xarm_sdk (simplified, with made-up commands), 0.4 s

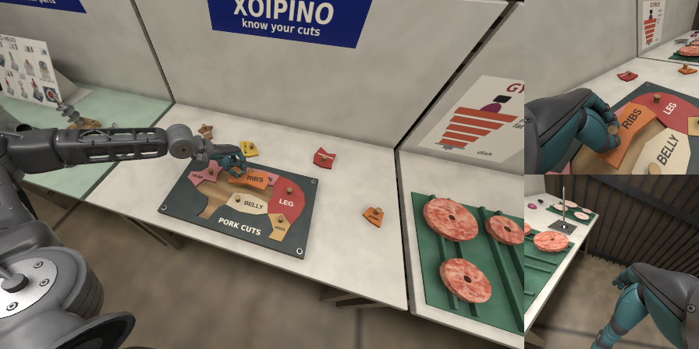R 360 -388 247, 15 12 -98, 21 -97 -9, 96, tips 15 -12 123, 21 106 124, 4 106 125, -13 107 122. L 451 384 91, 3 -39 -92, -100 -3 -2, 9, tips 15 -33 124, 24 -57 125, 7 -58 125, -10 -42 56. Base. Head 43 55. Camera 213 50 645, 42 40 -82, 69 -73 0
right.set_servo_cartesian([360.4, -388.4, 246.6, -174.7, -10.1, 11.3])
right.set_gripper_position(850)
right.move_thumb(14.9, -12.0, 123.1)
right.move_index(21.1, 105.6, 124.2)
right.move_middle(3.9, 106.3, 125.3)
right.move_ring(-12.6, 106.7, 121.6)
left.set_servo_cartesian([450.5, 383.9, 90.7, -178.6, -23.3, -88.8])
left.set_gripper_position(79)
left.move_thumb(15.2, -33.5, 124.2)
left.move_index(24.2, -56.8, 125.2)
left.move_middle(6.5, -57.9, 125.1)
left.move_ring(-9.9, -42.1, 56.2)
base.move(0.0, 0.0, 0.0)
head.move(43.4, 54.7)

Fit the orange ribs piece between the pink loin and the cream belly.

right.set_servo_cartesian([360.4, -388.3, 246.7, -174.7, -10.1, 11.3])
left.set_servo_cartesian([450.5, 362.9, 64.4, -178.6, -23.3, -94.7])
left.set_gripper_position(0)
left.move_thumb(16.1, -45.1, 119.8)
left.move_index(22.7, -50.3, 122.9)
left.move_middle(5.9, -51.8, 121.9)
left.move_ring(-9.9, -42.1, 56.1)
base.move(0.1, -0.1, 0.0)
